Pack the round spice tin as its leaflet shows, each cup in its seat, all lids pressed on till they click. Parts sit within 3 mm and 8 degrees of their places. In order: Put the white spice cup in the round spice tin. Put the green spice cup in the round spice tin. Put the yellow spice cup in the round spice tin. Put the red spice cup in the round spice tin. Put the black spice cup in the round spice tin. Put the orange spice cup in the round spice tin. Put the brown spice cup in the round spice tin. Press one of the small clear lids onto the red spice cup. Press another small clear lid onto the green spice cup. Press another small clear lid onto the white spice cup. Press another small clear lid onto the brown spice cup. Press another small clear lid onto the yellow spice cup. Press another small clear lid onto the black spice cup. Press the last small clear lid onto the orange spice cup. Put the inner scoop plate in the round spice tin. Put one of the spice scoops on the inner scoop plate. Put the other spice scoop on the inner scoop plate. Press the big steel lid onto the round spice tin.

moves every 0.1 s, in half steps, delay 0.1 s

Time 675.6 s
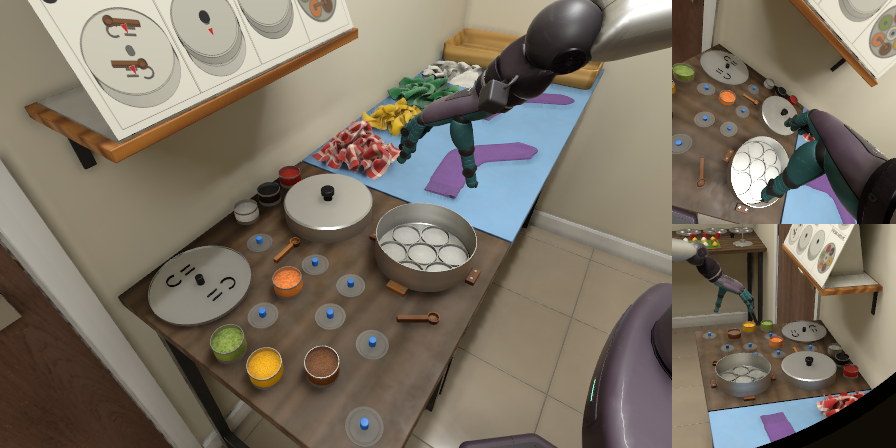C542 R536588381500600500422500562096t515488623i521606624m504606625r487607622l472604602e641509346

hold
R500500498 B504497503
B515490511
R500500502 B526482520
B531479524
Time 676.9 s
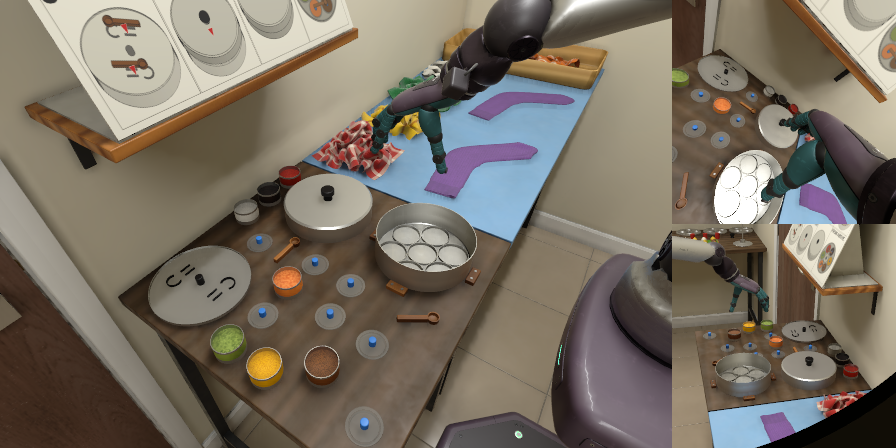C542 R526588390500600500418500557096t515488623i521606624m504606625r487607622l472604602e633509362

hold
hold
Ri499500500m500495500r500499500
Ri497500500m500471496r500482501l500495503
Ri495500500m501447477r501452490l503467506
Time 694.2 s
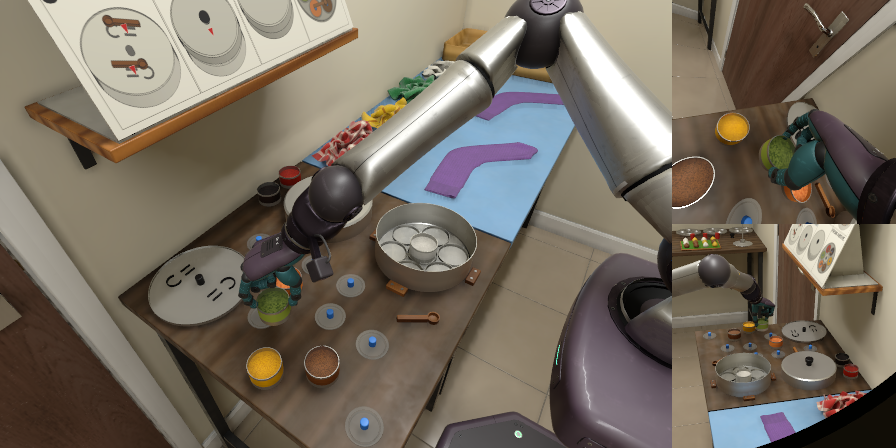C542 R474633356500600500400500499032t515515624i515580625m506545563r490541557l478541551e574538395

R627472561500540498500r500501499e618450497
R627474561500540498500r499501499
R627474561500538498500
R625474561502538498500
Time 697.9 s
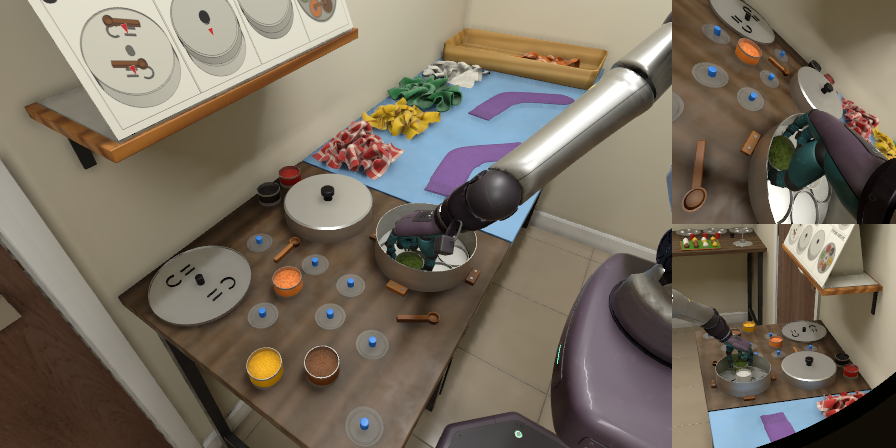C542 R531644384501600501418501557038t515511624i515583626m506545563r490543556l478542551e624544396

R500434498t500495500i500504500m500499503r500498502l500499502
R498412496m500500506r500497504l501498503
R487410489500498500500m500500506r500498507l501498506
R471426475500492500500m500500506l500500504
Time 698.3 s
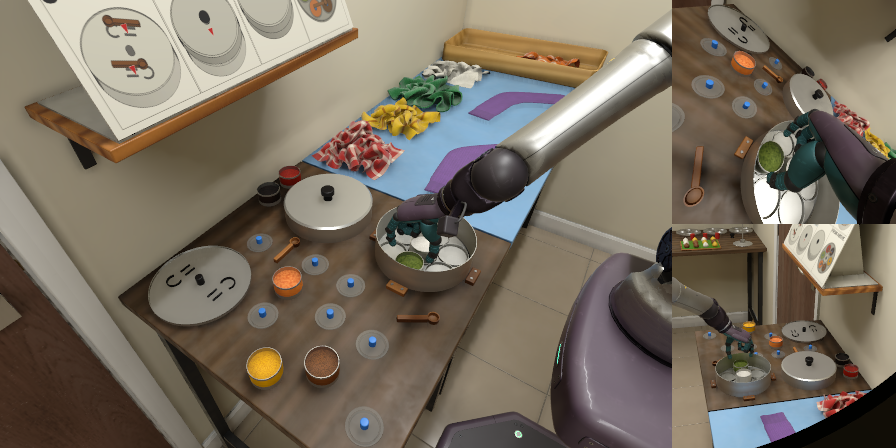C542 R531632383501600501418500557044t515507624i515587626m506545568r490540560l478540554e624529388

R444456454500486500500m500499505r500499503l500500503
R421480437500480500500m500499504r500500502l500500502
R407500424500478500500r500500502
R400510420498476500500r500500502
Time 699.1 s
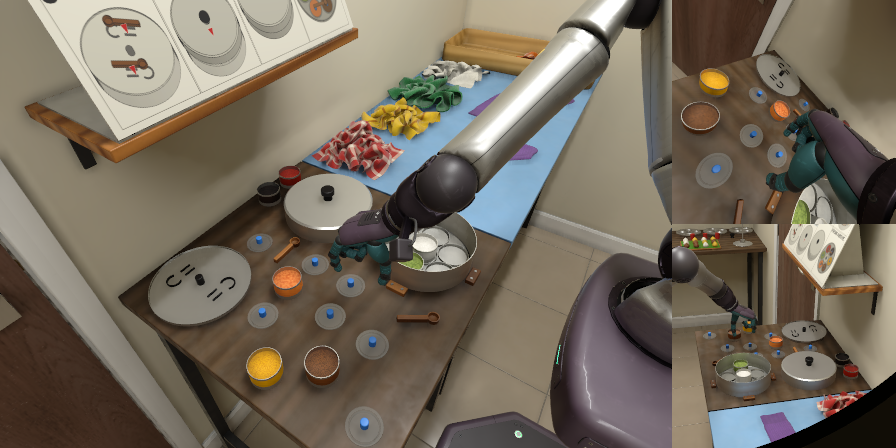C542 R503629362501600500407501537044t515506624i515587626m506543574r490540566l479540559e596530394

R400520418500476500500e378544503
R400518418500474500500
R400518416500474502500
R400518418500476502500
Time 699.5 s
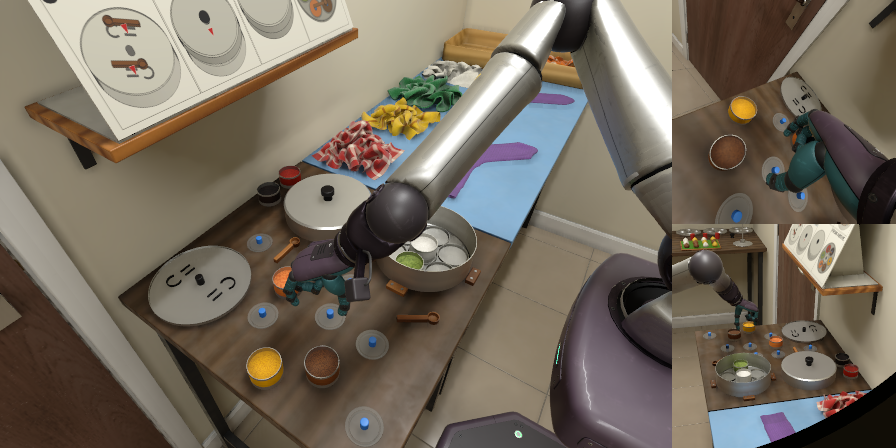C542 R484633346501600500402501521044t515506624i515587626m506543574r490540566l478539560e570538393

R409516424500478502500
R419514433500480502500e415536474
R440510449498484502500
R458506466498490502500
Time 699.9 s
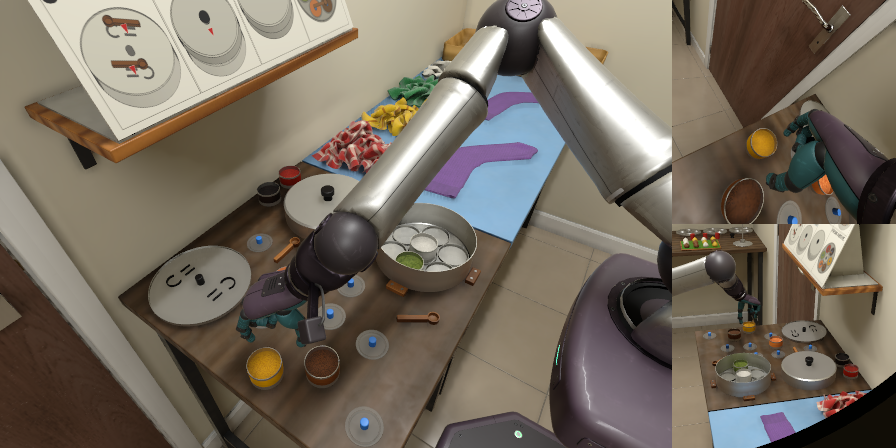C542 R470636335501600501400501510044t515506624i515587626m506543574r490540566l478539560e557542389

R479502483
hold
hold
hold
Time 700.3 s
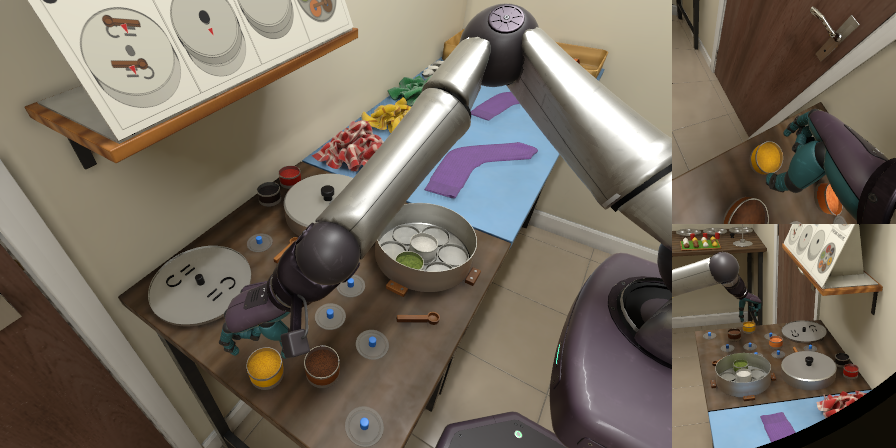C542 R466637332500600500400500507044t515506624i515587626m506543574r490540566l478539560e551545388

hold
hold
hold
R504498502
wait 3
R502514500
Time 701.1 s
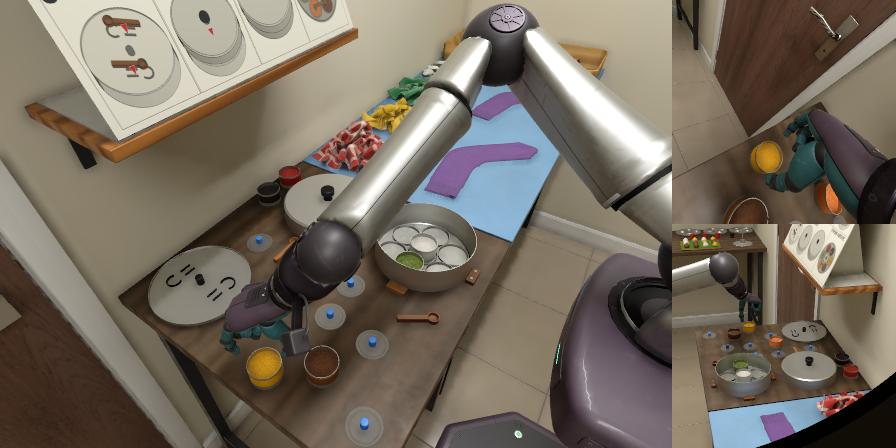C542 R466637332500600500400500507044t515506624i515587626m506543574r490540566l478539560e552545388

R504530502
R504544502
R504546502t500506500i500495500
R502538500t500502500i500498500
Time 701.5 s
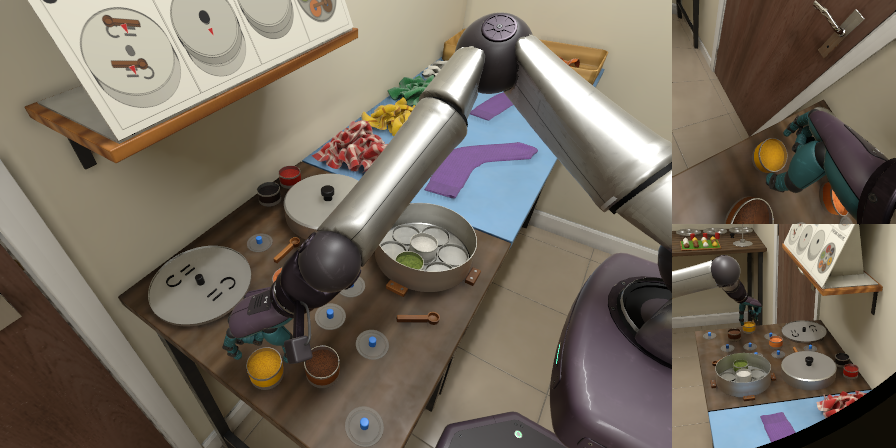C542 R467642332500600500400500507044t515506624i515587626m506543574r490540566l478539560e551548388

R502526502t501509500i501491500m500500498r500500498l501501498
R502514502t500504500i500496500m500501500r501500500l501500500
Rt500504500i500495500m500500501r500500501
Rt500503500i500496500m500500501r500500501
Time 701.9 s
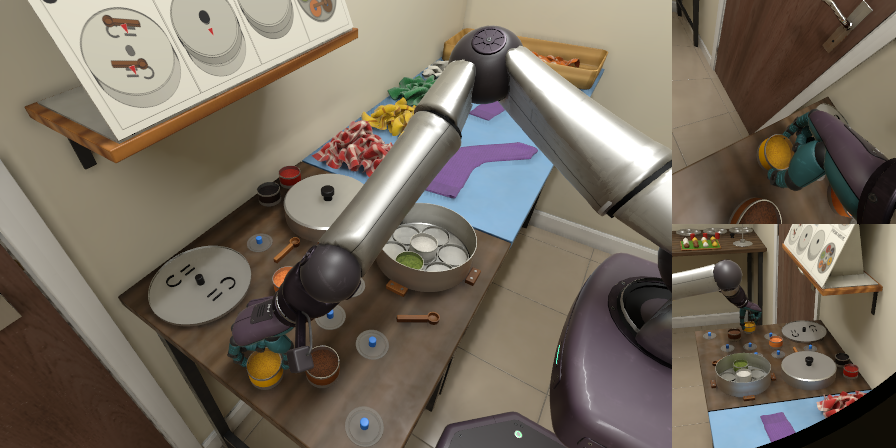C542 R467646332500600500400500507034t515513624i515580626m506544574r490540566l479539560e549552389

Rt501511499i501487498m500500497r500500498l500501498
Rt501519497i502480496m500500497r500500497l500500497
Rt501521497i502479496m500500497r500500497
R504490500t501523496i502478496m500500497r500500497l501500497
R504472500m500500497r500500497
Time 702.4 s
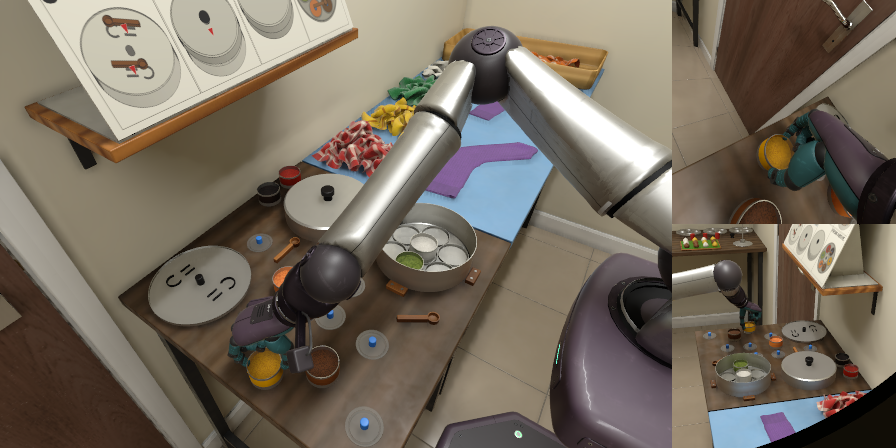C542 R466646332500600500400500507032t515514624i515578625m506544571r490540563l479539557e549551389

R512444509t501521496i502480496m500500497r500500497l501501498e526462501
R527416523500504500500t501519497i502481497m500500497r500500497l500500498e550438506
R550406544500508500500t501518497i502482497m500500497l500500498e579424511
R571412563500512500500t501517498i502483498m500500497r500501497l500500498e601422514
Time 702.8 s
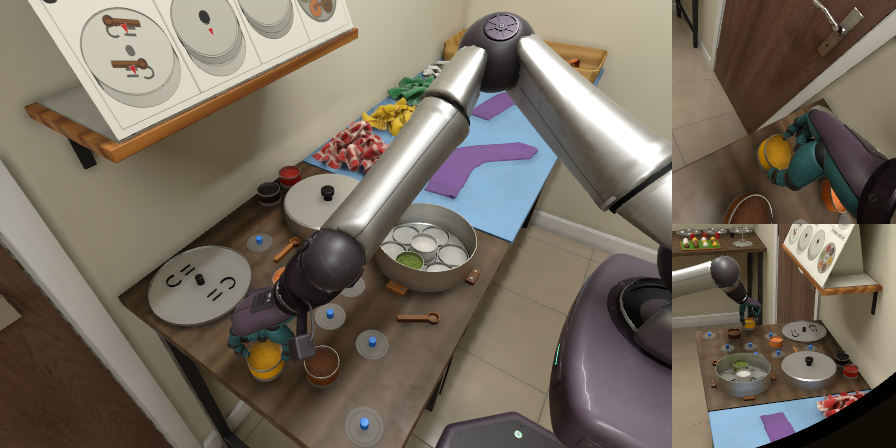C542 R469637335500600500400500508032t515514624i515578625m506544567r490540560l479540554e557542390

R587430578500516500500t501516498m500500497l500501498e617432517
R596450588500518498500i501484498e627444516
R600468592500518498500t501515498m500501498r499501499l500501499
R602482594498518498500l500501499
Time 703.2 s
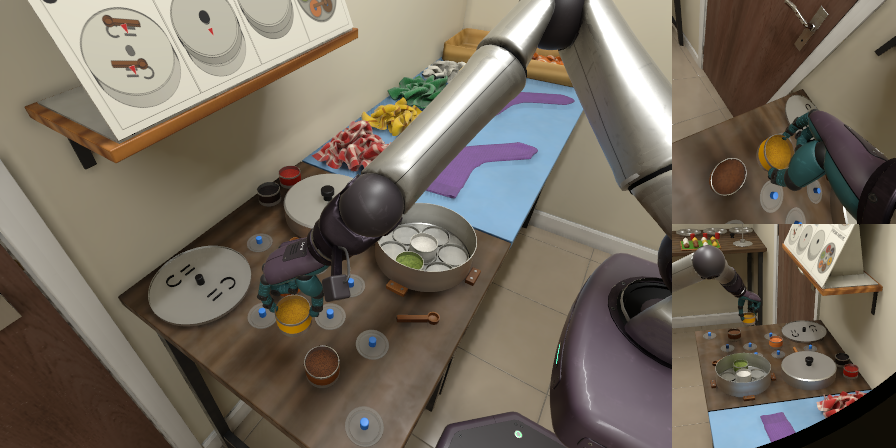C542 R483625348500600500402500517032t515514624i516579626m506544564r490541557l479540552e578532392

R604490594498518500500t501514499i501485498r500501499
R606498595500520500500t501513499i501486498r500501499e630478494
R606502595500520500500t501512499i501487498r500502499e626484489
R604506596500520498500i501488498e621486483
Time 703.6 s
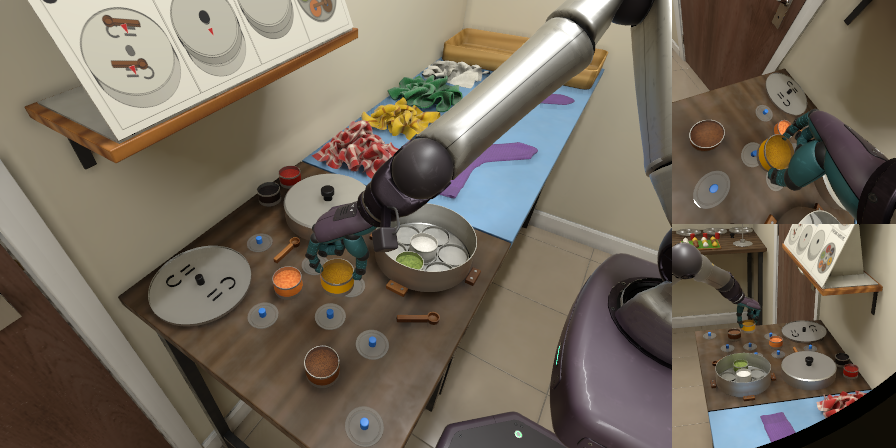C542 R501624365500600499404500528033t515513625i515578626m506545563r490542556l478541551e601527392

R604508596500518498500
R604510596500518498500t501513498
R604510594500518498500t501515498i501486498
R604508594500520500500t501516498i501485498
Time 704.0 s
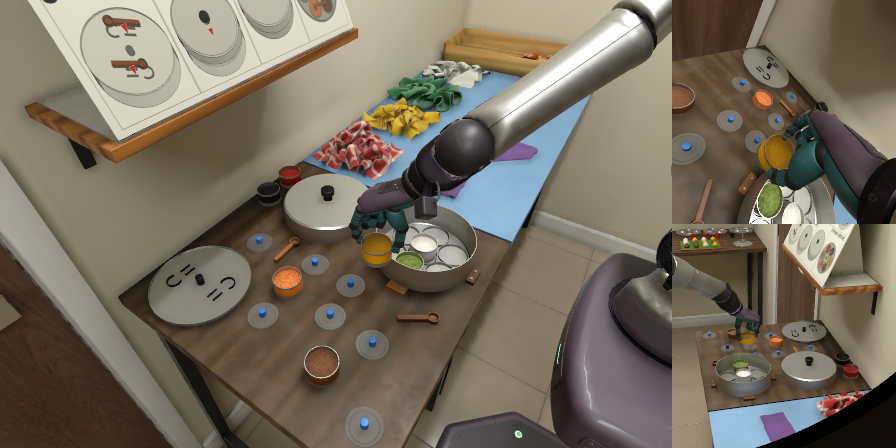C542 R518625382500600499408501539033t515514624i515578625m506545563r490543556l478541551e620525387

R604508594500520500500
R604508594500520500500e572486451
R600508592500518498500t501515498e560488455
R594508586500518498500
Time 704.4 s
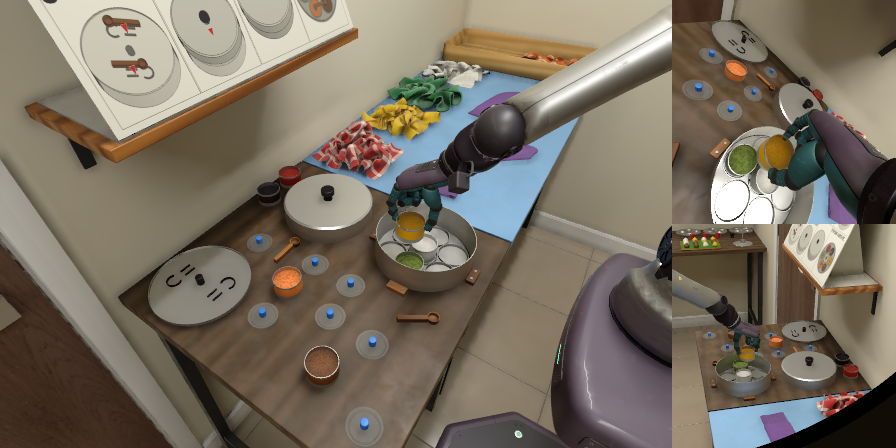C542 R534627396500600499412501548033t515514624i515578625m506545563r490543556l478541551e630522380

R579506573500516498500
R558504552500512500500
R535502530
R517500513t500514498i502486498
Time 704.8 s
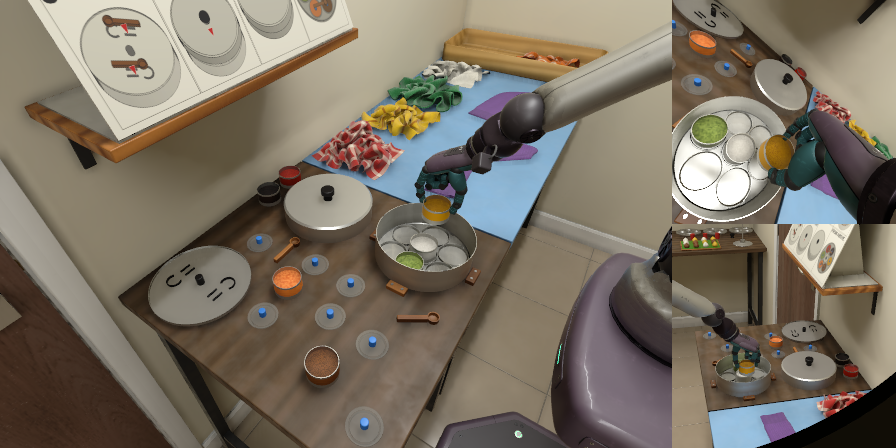C542 R549628410501600498418501557033t515514624i515578625m506545563r490543556l478541551e638521374

hold
hold
Rt501515498i501485498
hold
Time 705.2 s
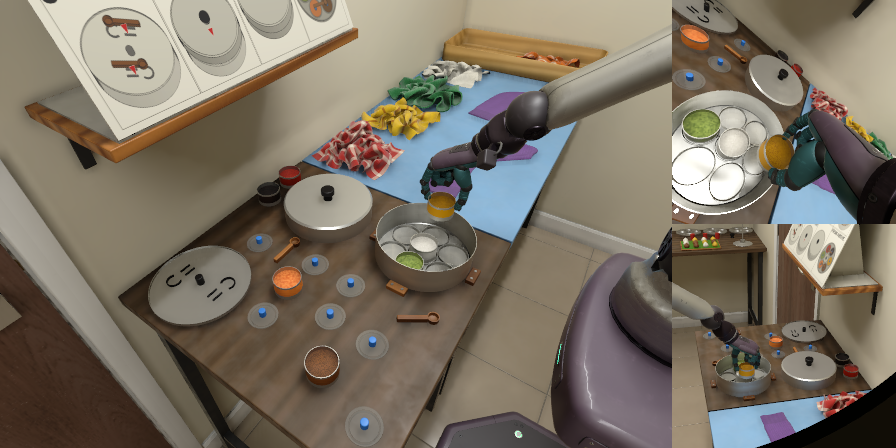C542 R550628411501600498418501557033t514514624i515579625m506545563r490543556l478541551e639522374

Rt501516498i501484498
hold
Rt501515498
R498500496t501514498i501486498
Rt501513498
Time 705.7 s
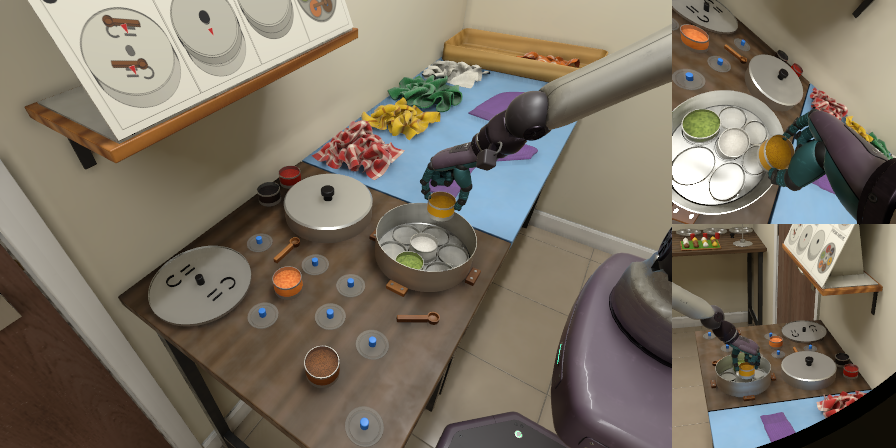C542 R550628411501600498418501557033t515514624i515578626m506545563r490543556l478541551e639521374

Ri501487498
Rt501512499i502488498
hold
hold
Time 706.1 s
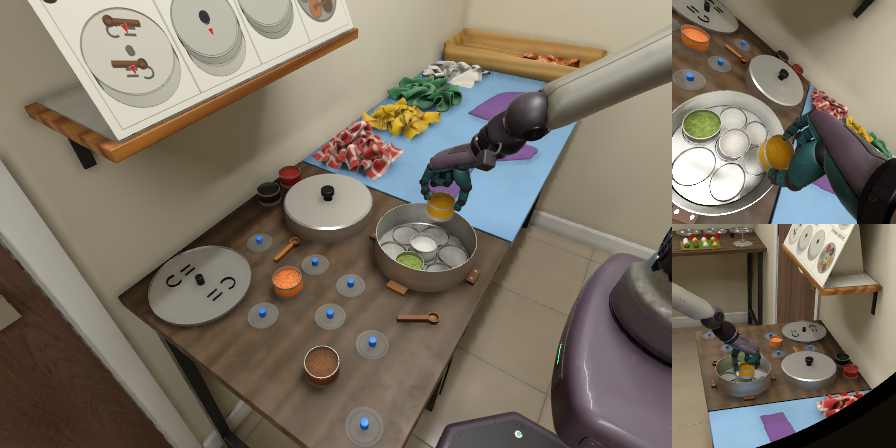C542 R550628411501600499418501557033t515513624i515578625m506545563r490543556l478541551e638521374

R500520498t501517498i501485498
R500542496500500502500t502518498i501484498e509540530
R500562496e522570543
R500568498e534590547
